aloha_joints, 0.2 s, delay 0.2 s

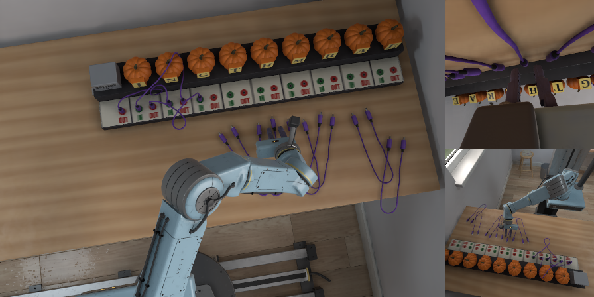R joints 23 61 -44 100 91 78 30, 535 -416 29, 74 -1 -67, 2 100 2, 22. Torso joints 530. Base. Camera 332 -216 1200, 15 -3 -99, -17 -99 0
[0.401, 1.071, -0.764, 1.743, 1.593, 1.357, 0.517, 0.30, 0.530, 0.000, 0.000, 0.000]

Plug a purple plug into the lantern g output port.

[0.360, 0.972, -0.782, 1.925, 1.615, 1.353, 0.442, 0.30, 0.530, 0.000, 0.000, 0.000]
